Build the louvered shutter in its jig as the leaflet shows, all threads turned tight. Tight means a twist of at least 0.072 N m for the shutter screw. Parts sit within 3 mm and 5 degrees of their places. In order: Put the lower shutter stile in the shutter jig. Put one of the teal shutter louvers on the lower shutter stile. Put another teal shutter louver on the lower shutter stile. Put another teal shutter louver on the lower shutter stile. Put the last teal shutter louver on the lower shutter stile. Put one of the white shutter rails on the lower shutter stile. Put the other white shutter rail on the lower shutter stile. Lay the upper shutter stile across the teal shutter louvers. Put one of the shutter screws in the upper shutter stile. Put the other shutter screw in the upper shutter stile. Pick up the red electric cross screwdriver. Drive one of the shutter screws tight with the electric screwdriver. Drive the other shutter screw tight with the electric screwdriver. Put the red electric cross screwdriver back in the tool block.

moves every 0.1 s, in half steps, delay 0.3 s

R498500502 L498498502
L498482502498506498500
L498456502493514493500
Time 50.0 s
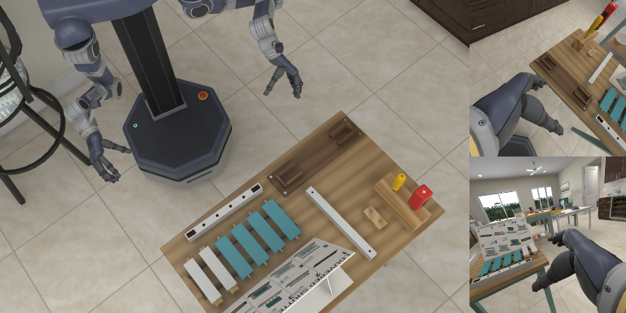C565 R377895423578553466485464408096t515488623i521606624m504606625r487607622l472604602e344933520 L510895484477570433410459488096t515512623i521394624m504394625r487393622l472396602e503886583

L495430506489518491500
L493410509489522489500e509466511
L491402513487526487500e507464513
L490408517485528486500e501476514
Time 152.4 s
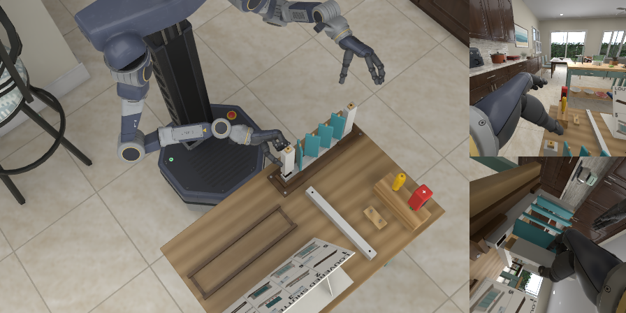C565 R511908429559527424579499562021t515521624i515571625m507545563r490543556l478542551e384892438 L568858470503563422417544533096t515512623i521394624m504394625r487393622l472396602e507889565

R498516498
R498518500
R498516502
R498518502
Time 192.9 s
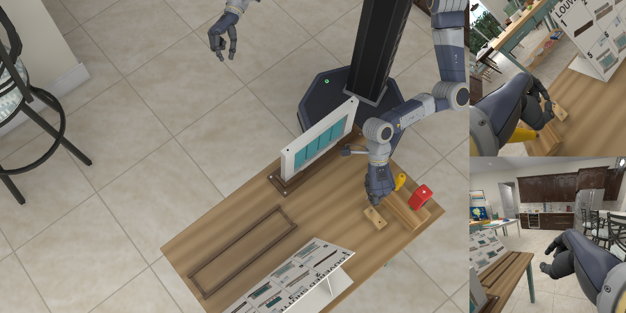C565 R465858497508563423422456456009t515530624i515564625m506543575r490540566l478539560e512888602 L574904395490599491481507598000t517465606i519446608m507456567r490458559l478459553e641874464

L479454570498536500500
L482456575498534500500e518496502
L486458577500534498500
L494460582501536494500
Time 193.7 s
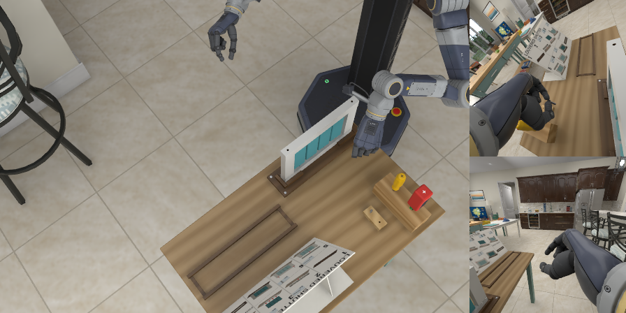C565 R465858497508563423422456456009t515530624i515564625m506543575r490540566l478539560e512888601 L564884426487599493535511593000t517465606i519446608m507456567r490458559l478459553e648875466

L506474599505534490500
L506480599505532490500
L506488595503532488500
L504504579503530488500e487492491
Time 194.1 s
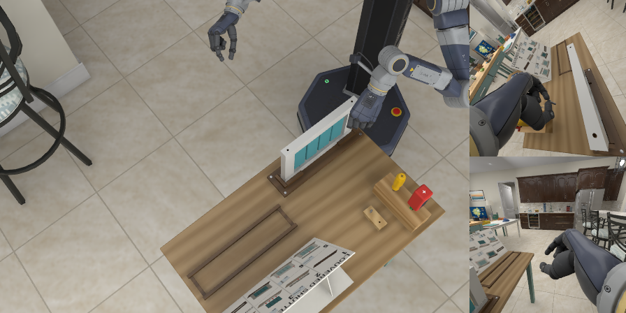C565 R465858497508563423422456456009t515530624i515564625m506544575r490540566l478539560e511888601 L565877447492600497558507581000t517465606i519446608m507456567r490458559l478459553e649872464

L502518555503526490500
L501514528503516494500
L501504510502506498500
L502500502
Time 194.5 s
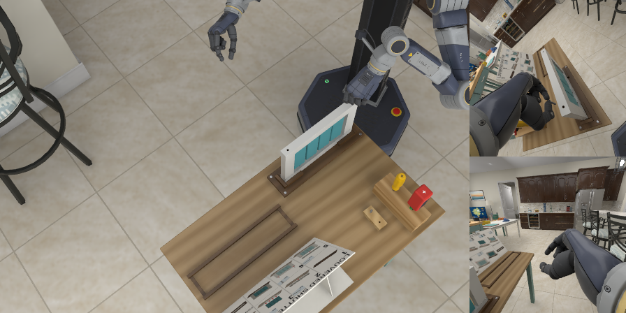C565 R465858498508563423422456456009t515530624i515564625m506544575r490540566l478539560e511888601 L566877466500600499576500565000t517465606i519446608m507456567r490458559l478459553e646871462

L502500500
hold
hold
hold
hold
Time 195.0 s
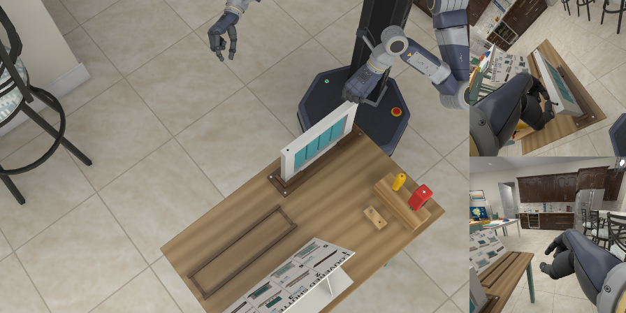C565 R465858497508563423422456456009t515530624i515564625m506543575r490540566l478539560e511888601 L566878468502600500579498561000t517465606i519446608m507456567r490458559l478459553e646872462

L502500500
hold
L504498500
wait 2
L502508500502500504500
L502514500501500508500
L504512500499500508500
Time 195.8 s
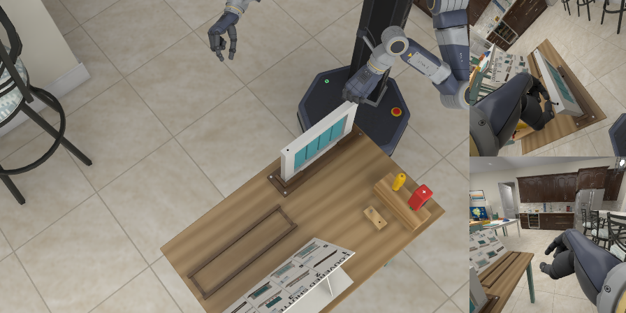C565 R465858497508563423422456456009t515530624i515564625m506543575r490540566l478539560e511888601 L566878468502600501579498561000t517465606i519446608m507456567r490458559l478459553e646872462

L504508502
L502510502
L500514502
L500516502
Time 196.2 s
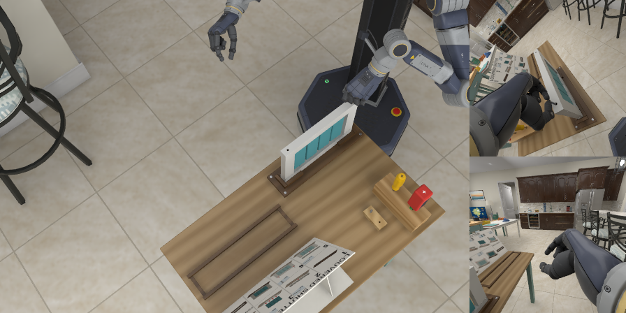C565 R465858497508563423422456456009t515530624i515564625m506544575r490540566l478539560e511888601 L566880468497600501579502561000t517465606i519446608m507456567r490458559l478459553e650875466

L502516500
L504516500
L502514502
L502508502
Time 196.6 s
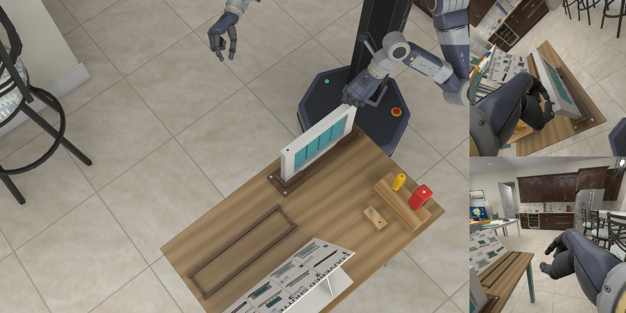C565 R465858497508563423422456456009t515530624i515564625m506543575r490540566l478539560e511888601 L566884468497600501579502561000t517465606i519446608m507456567r490458559l478459553e651877469

hold
hold
hold
L502500502t500499500i500502499
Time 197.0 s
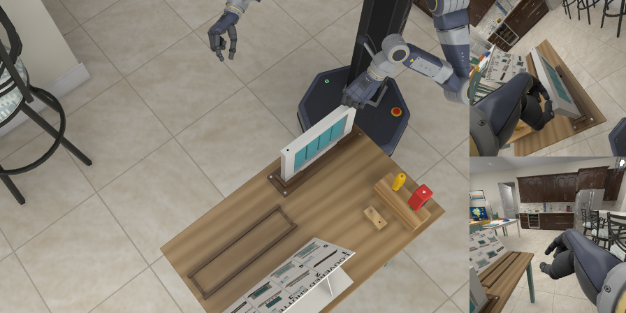C565 R465858498508563423422456456009t515530624i515564625m506543575r490540566l478539560e511888601 L566886468497600501579502561000t517465606i519446608m507456567r490458559l478459553e652879471

Lt501500500i500501500
Lt500502500i500498500
Lt500503500i500497500
Lt499505500i499494500
Lt500505501i499492500m500500502r500500502l500501502
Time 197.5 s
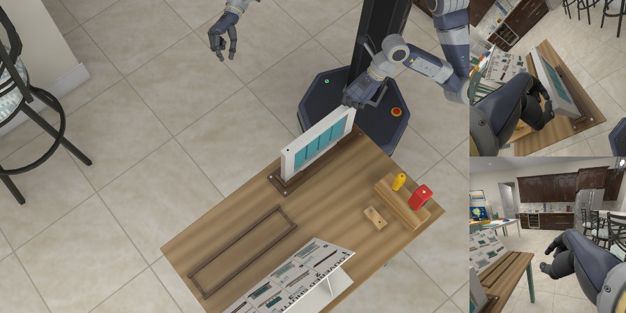C565 R465858497508563423422456456009t515530624i515564625m506543575r490540566l478539560e511888601 L566886468497600501579502561000t517465606i519446608m507456567r490458559l478459553e653879471

Lt500503500i499493500m500500505r500500503l501502503
Lm500500506r499499503
Lr500500502l501501503
Lm500500503r500500502
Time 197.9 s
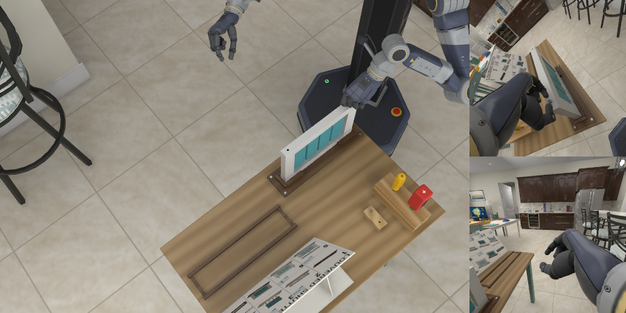C565 R465858497508563423422456456009t515530624i515564625m506543575r490540566l478539560e511888601 L566886468497600501579502561008t517470606i518439608m507456568r490458560l478460555e653879471

hold
Lr500500502l500500501
Lr500501501
Lr500501501l500499501
Lr500501501
L502486500
L502464500
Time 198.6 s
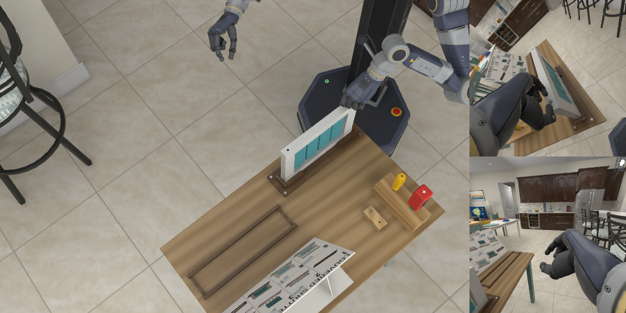C565 R465858497508563423422456456009t515530624i515564625m506543575r490540566l478539560e511888601 L566886468497600501579502561009t517471606i518436608m507457574r490459565l479462559e653879471

L505462490500494498500
L509482469501482494500e489476475
L511510447499474494500e503486488
L511534429497472492500
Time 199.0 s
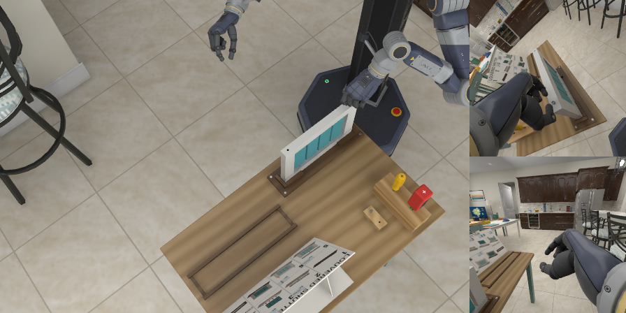C565 R465858497508563423422456456009t515530624i515564625m506543575r490540566l478539560e511888601 L566882467497600501579502562009t517471606i518436608m507457574r490459566l479461559e651877469

L508550418499470492500
L502554418499470494500
L498554417497468494500
L496554419497468494500e484498494
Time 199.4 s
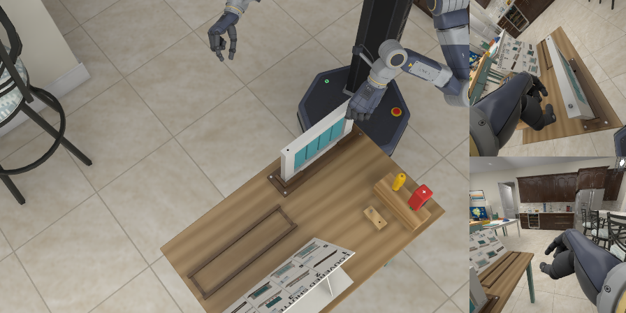C565 R465858498508563423422456456009t515530624i515564625m506543575r490540566l478539560e511888601 L568885454503600500565498576009t517471606i518436608m507457574r490459566l479461559e650874466

L496554419497468494500
L498552419497466494500
L500550422496464496500
L502548422496466498500
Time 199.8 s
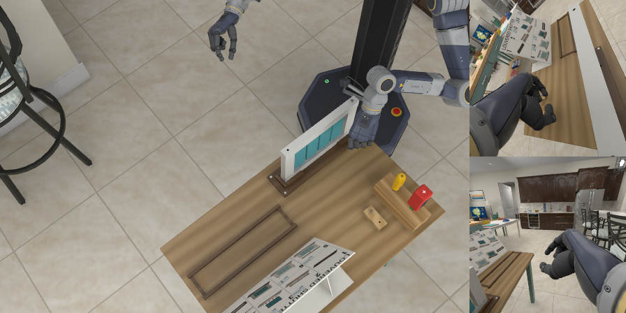C565 R465858497508563423422456456009t515530624i515564625m506543575r490540566l478539560e511888601 L568898436508600501545495589009t517471606i518436608m507457574r490459566l479461559e649875466

L508548420496466500500e475494491
L514550421496466502500e479494492
L524550422495466506500e482498496
L534550425495466508500e488500499
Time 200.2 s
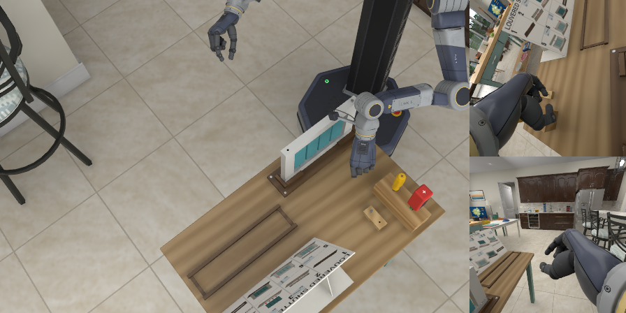C565 R465858497508563423422456456009t515530624i515564625m506543575r490540566l478539560e511888601 L568909418512599502520495598009t517471606i518436608m507457574r490459566l479461559e643875465

L541554430495466508500
L547560438495468510500
L543562454495472512500
L531560473495476510500
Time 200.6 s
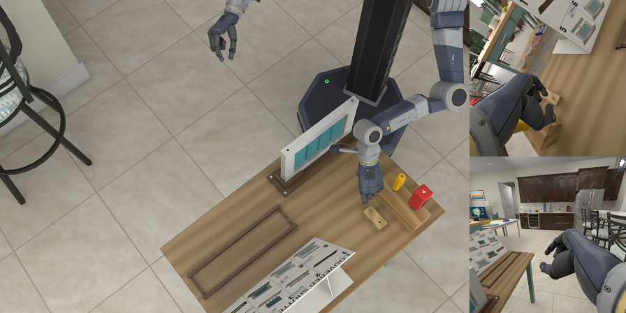C565 R465858497508563423422456456009t515530624i515564625m506543575r490540566l478539560e512888601 L574921401508600503494498600009t517471606i518436608m507457574r490459566l479461559e639874463

L517544490495482506500
L508520499
L502502500498498502500
hold
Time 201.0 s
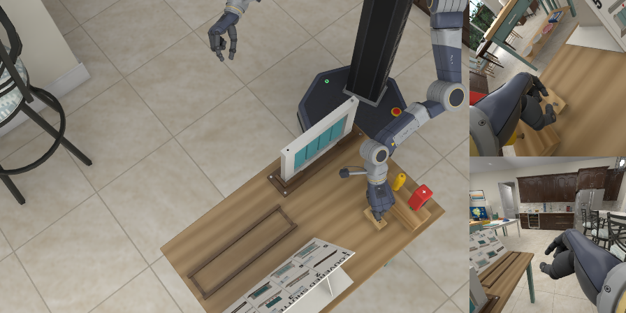C565 R465858497508563423422456456009t515530624i515564625m506544575r490540566l478539560e512888602 L582934392501600501474499597009t517471606i518436608m507457574r490459566l479461559e638877465

hold
L504510502
L504522502
L504526502
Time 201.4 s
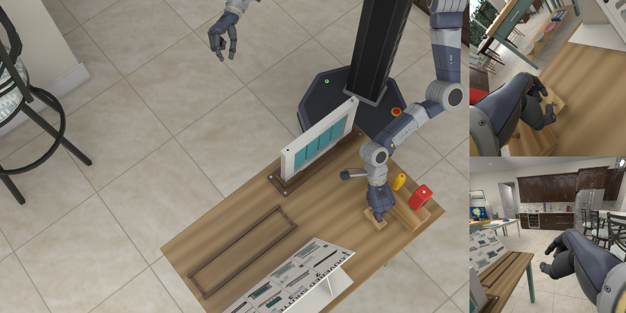C565 R465858497508563423422456456009t515530624i515564625m506543575r490540566l478539560e512888602 L582935392500600500472500596009t517471606i518436608m507457574r490459566l479461559e637877466

L502520502
L502512502
L500502502
hold
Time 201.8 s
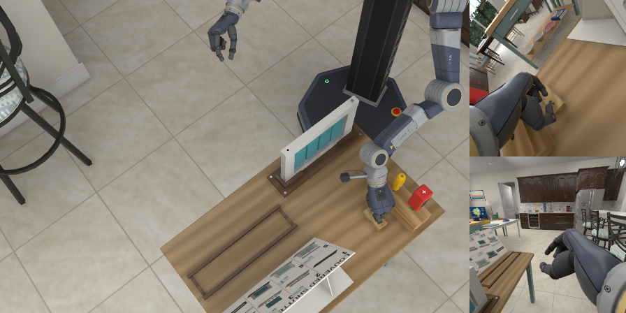C565 R465858497508563423422456456009t515530624i515564625m506543575r490540566l478539560e512888601 L582940392500600500472500596009t517471606i518436608m507457574r490459566l479461559e637878467

hold
Lt500496500i500504500
Lt500495500i500505500
Li500505500
Li501505500
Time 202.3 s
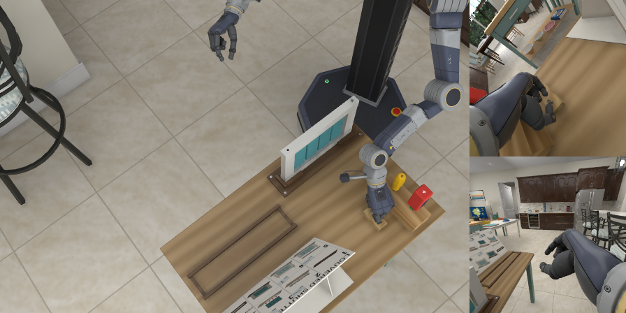C565 R465858497508563423422456456009t515530624i515564625m506543575r490540566l478539560e512888601 L582941392500600500472500596009t517471606i518436608m507457574r490459566l479461559e636879467

Li501505500
Lt500499500i501505500
Lt500498500i500505499
Lt500499500i500503499
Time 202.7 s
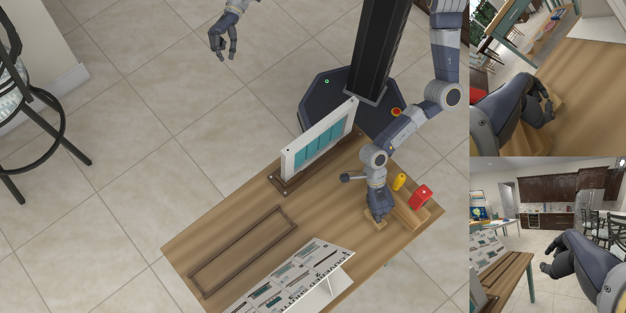C565 R465858497508563423422456456009t515530624i515564625m506543575r490540566l478539560e512888601 L582941392500600500472500596001t517466606i518442608m507457574r490459566l479461559e636879467

Lt500499499m500500499
Lt501498498i501502498m500500497r500500497l500500498
Lt501497498i501504498
Lt501497499m500500497r500500497l501500497
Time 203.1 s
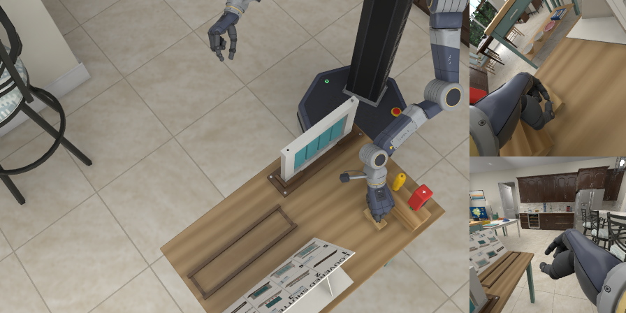C565 R465858497508563423422456456009t515530624i515564625m506544575r490540566l478539560e512888601 L582941392500600500472500596000t517465606i519446608m507457574r490459566l479461559e636879467

Li500503499m500500497r500500497
Lm500500497l501499498
Lm500500497r500499498l500499498
hold
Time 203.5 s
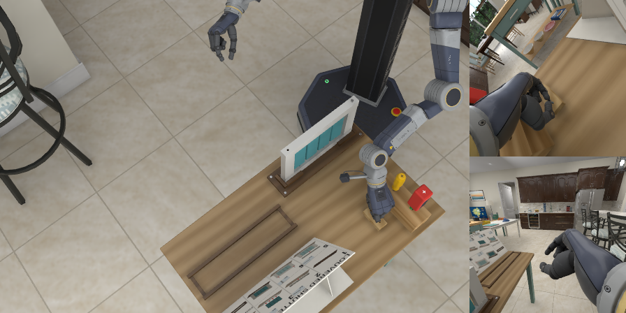C565 R465858497508563423422456456009t515530624i515564625m506543575r490540566l478539560e512888601 L582941392500600500472500596000t518465606i519446608m507457571r490460562l479461557e636879467

L502492500e503494492
L502484500m500499499r499499499l500500499
L500478500
L502476502
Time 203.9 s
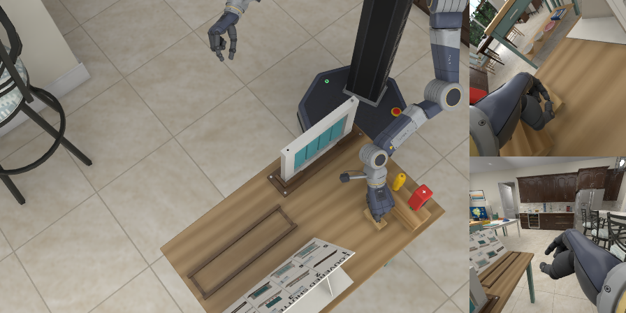C565 R465858497508563423422456456009t515530624i515564625m506543575r490540566l478539560e512888601 L582940392500600500472500596000t518465606i519446608m507457567r490459560l479460554e636879467

L502474502
L496472504500502500500
L474458513500504498500
L451442523500506498500
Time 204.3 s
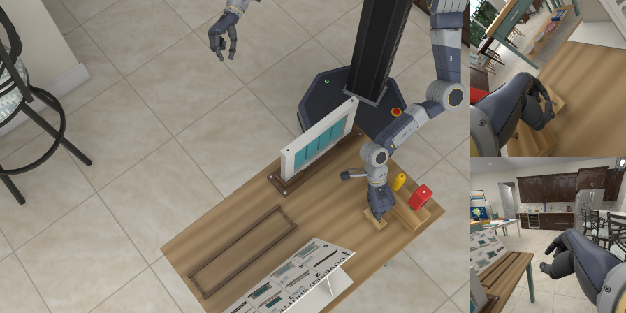C565 R465858497508563423422456456009t515530624i515564625m506543575r490540566l478539560e511888602 L582936392500600500472500596000t518465606i519446608m507456566r490458559l478460554e638878466

L434436532500508498500
L424438536502510498500e458472478
L420438538502510498500e450466477
L422438538500508498500e446468480
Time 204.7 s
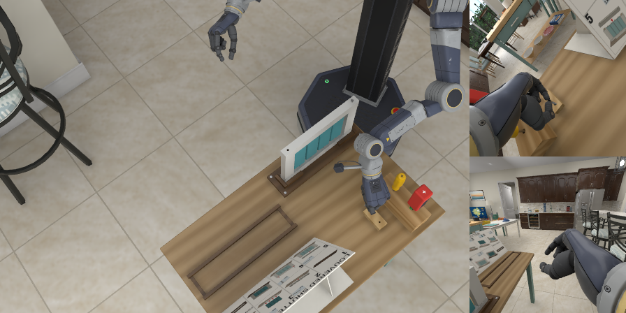C565 R465858497508563423422456456009t515530624i515564625m506544575r490540566l478539560e511888602 L575926395501600500476500597000t518465606i519446608m507456566r490458559l478460554e636876465

L424438538500508498500e443468484
L424436538502510498500e441466486
L424434538502512500500e443462488
L426432539500514500500
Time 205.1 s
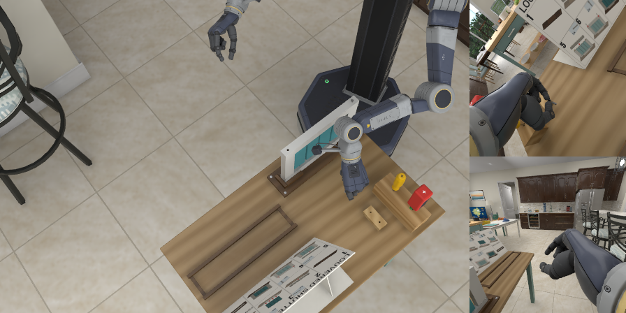C565 R465858497508563423422456456009t515530624i515564625m506544575r490540566l478539560e512888601 L557912403503600500482500598000t518465606i519446608m507456566r490458559l478460554e626870460

L430428537500516500500
L434426535502518500500
L436424536502520502500
L436424538502520502500
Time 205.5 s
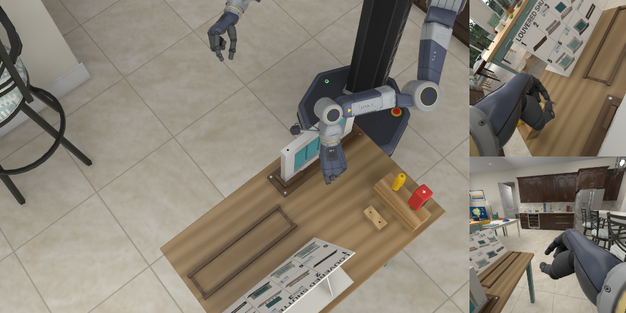C565 R465858497508563423422456456009t515530624i515564625m506544575r490540566l478539560e512888602 L540898412504600500492500600000t518465606i519446608m507456566r490458559l478460554e613862458

L433430541502522502500
L431442541500524504500e453456507
L442476534500520504500
L459506526502516502500
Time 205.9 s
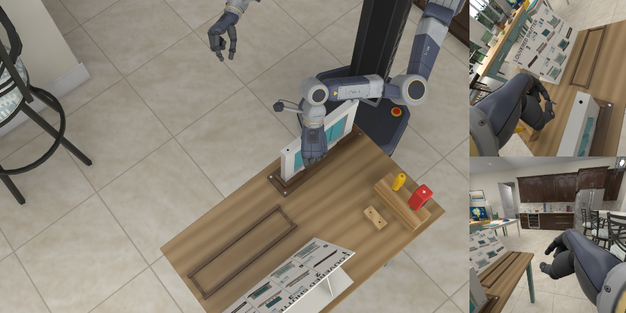C565 R465858498508563423422456456009t515530624i515564625m506544575r490540566l478539560e512888602 L525881420503600501507498600000t518465606i519446608m507456566r490458559l478460554e602853458

L480514514
L496504504500502502500
hold
hold
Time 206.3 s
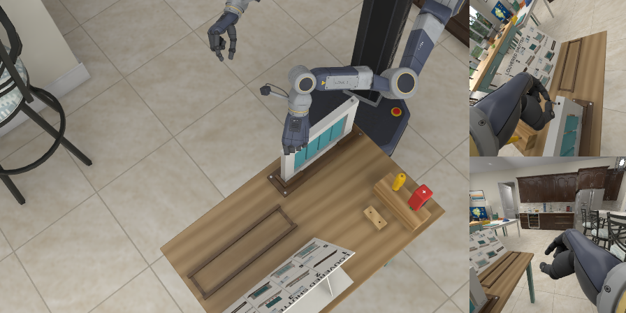C565 R465858498508563423422456456009t515530624i515564625m506543575r490540566l478539560e512888602 L513878427502600502521498598000t518465606i519446608m507456566r490458559l478460554e594847460

hold
hold
L504506500500500504500
L506512499499500506500
L506512499
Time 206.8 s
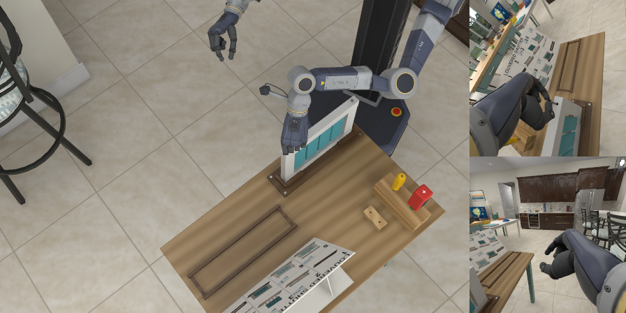C565 R465858498508563423422456456009t515530624i515564625m506543575r490540566l478539560e512888601 L513878426501600502521498598000t518465606i519446608m507456566r490458559l478460554e594848460

L504508500500500502500
L504510500
L504514500
L502516500
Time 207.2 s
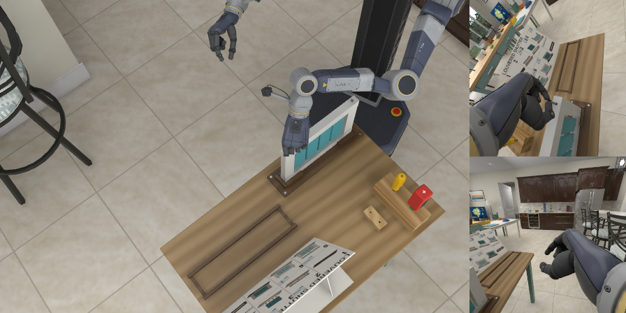C565 R465858498508563423422456456009t515530624i515564625m506543575r490540566l478539560e512888602 L513880426499600501521499598000t518465606i519446608m507456566r490458559l478460554e596850460

L502516500
L504516502
L504514502
Lt499497499
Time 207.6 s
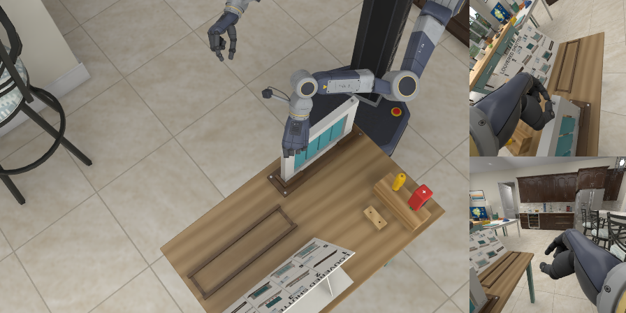C565 R465858498508563423422456456009t515530624i515564625m506543575r490540566l478539560e512888602 L513883426498600501521499598000t518465606i519446608m507456566r490458559l478460554e596852460

L502502500
hold
hold
Lt500498499
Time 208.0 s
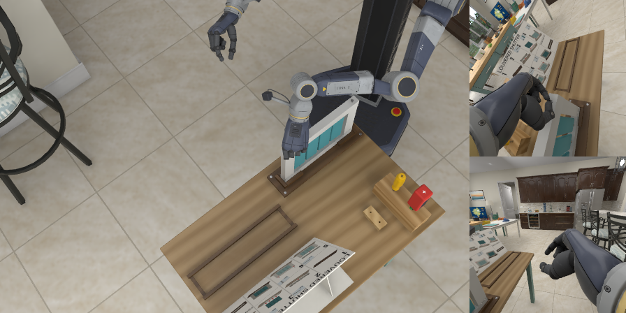C565 R465858498508563423422456456009t515530624i515564625m506543575r490540566l478539560e512888602 L513886426498600501521499598000t518465606i519446608m507456566r490458559l478460554e597853461

Lt500499500i500501500
L504498500t500501500i500499500
Lt500502500i500498500
Lt500504500i499496500
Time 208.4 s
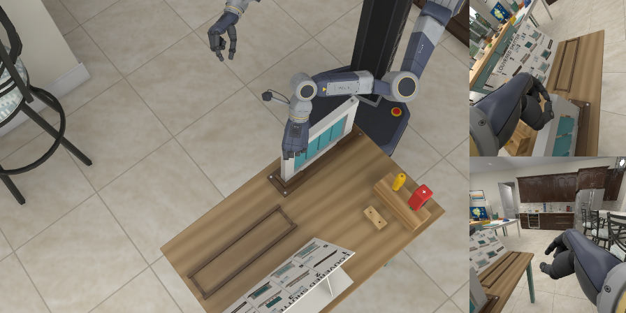C565 R465858498508563423422456456009t515530624i515564625m506543575r490540566l478539560e512888602 L513886426498600501521499598000t517465606i519446608m507456566r490458559l478460554e596853461

Lt501507502i499490500m500500502r500500502l500500502
Lt501504500r500500503l500501504
hold
Lm499501505r500500502l501501503
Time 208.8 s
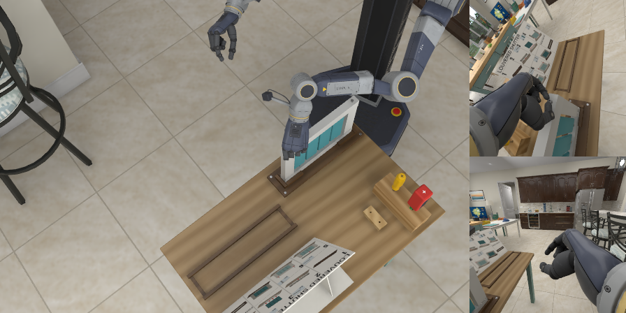C565 R465858498508563423422456456009t515530624i515564625m506543575r490540566l478539560e512888602 L513886426498600501521499598002t517467606i519444608m507456566r490458559l478460554e597853461

Lr500500502
Lm500500505l501500502
Lr500500502
Lr500501501l500500501
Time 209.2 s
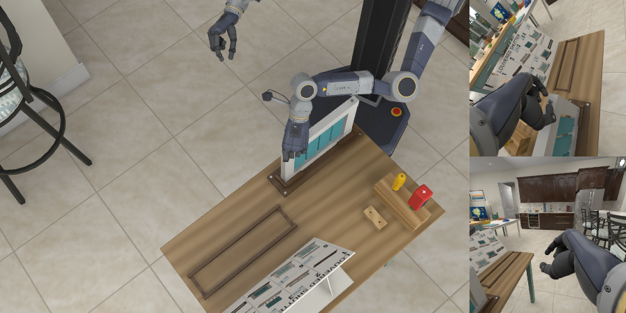C565 R465858498508563423422456456009t515530624i515564625m506543575r490540566l478539560e512888602 L513886426498600501521499598010t517471606i518436608m507456569r490458563l478461558e597853461

L504496502r500501501
L504480502
L502462500r500501501
L502448500
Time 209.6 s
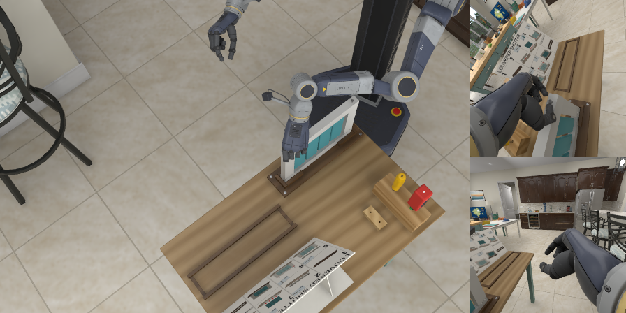C565 R465858498508563423422456456009t515530624i515564625m506543575r490540566l478539560e512888602 L513886426498600501521499598010t518471606i518435608m507456574r490459565l479461559e597853461

L504442500
L504444502e491468493
L502452502e490470495
L502472500e496482498
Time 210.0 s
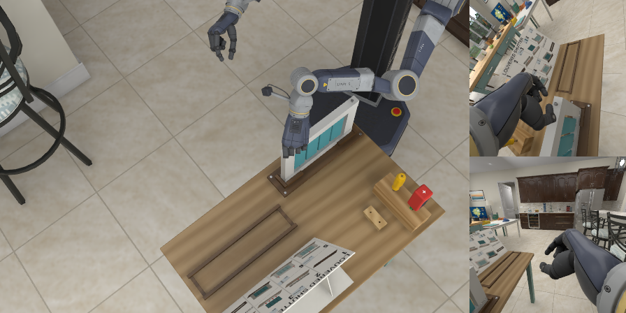C565 R465858498508563423422456456009t515530624i515564625m506543575r490540566l478539560e512888602 L513878426498600501521499598010t518471606i518435608m507456574r490460566l478461560e596850460

hold
hold
hold
hold
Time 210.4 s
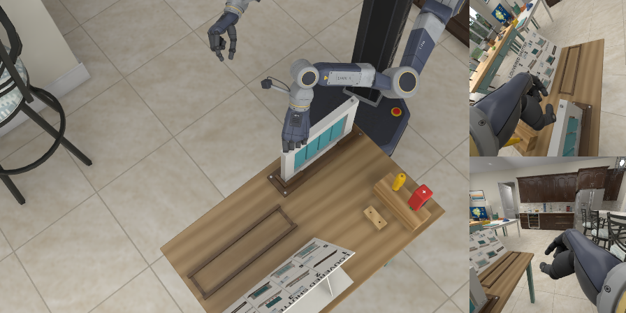C565 R465858498508563423422456456009t515530624i515564625m506543575r490540566l478539560e512888602 L513870426498600501521499598010t518471606i518435608m507456574r490460566l478461560e594845459

hold
B501496507
B504487519
B508477532
R494502501500500500500 L496500502 B511469544
B513462554
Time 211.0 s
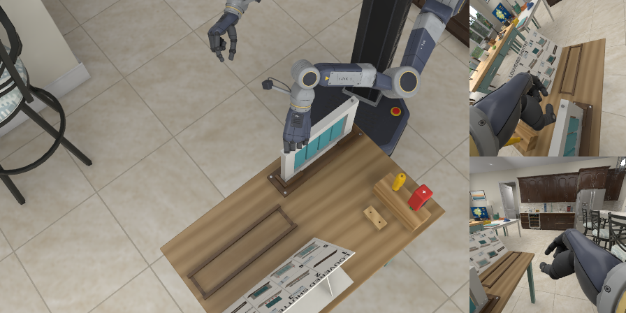C565 R466857496509563423422456455009t515530624i515564625m506543575r490540566l478539560e511888601 L514870425498600501520499598010t518471606i518435608m507456574r490460566l478461560e594845459

B515456563
B517452569
R504498502 B518450573
B519450574
